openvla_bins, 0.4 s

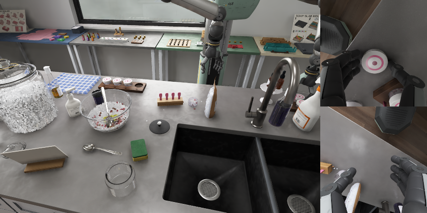R 306 -226 1152, 3 79 61, 93 -25 27, 78, tips 0 -50 145, 23 46 147, 0 46 147, -23 47 147. L 832 -65 1134, 4 78 63, 41 56 -72, 62, tips 0 41 145, 23 -37 147, 0 -39 146, -23 -38 146. Base. Camera 1597, -3 -79 -62

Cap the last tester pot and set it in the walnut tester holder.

128 128 128 128 128 128 159 128 128 128 128 128 128 128 128 128 128 128 128 128 128 128 128 128 128 86 128 126 128 128 130 128 128 131 128 128 130 128 128 128 128
